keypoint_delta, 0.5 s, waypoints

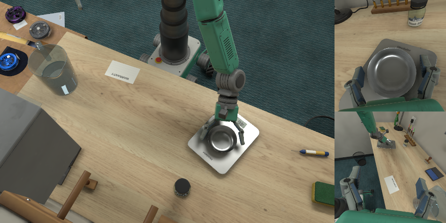R -239 681 720, 57 52 -63, -77 7 -64, 116. L 160 951 319, -11 61 -79, -99 0 14, 116. Camera 991, -3 91 42, 100 3 0

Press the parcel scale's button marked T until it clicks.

R500500500500500500500500500 L503434513504538537504539538
